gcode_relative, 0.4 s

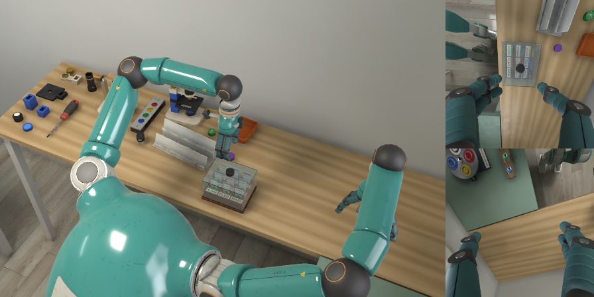R 435 -422 1080, 0 0 -100, 0 100 0, 126, tips 0 -75 146, 12 74 147, -12 74 147. L 452 40 1029, 1 -2 -100, 96 26 0, 58, tips 0 38 146, 12 -37 147, -12 -37 146. Base. Camera -382 -601 2140, 53 43 -73, 63 -77 1

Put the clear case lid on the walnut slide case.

M2
